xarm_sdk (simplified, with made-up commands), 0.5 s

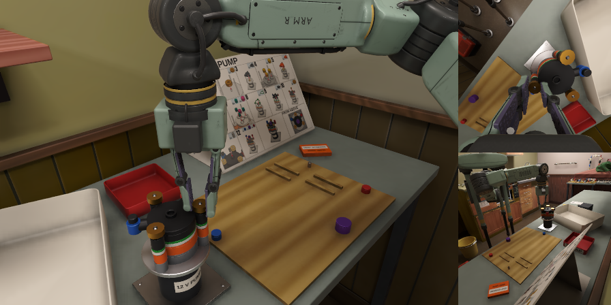R 567 261 960, 0 0 -100, 42 91 0, 22. Base. Camera 200 349 1237, 83 -31 -47, -36 -93 -2
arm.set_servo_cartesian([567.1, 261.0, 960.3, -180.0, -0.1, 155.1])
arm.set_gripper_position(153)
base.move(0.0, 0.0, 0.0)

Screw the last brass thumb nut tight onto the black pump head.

arm.set_servo_cartesian([567.1, 261.0, 960.3, -180.0, -0.1, 110.9])
arm.set_gripper_position(90)
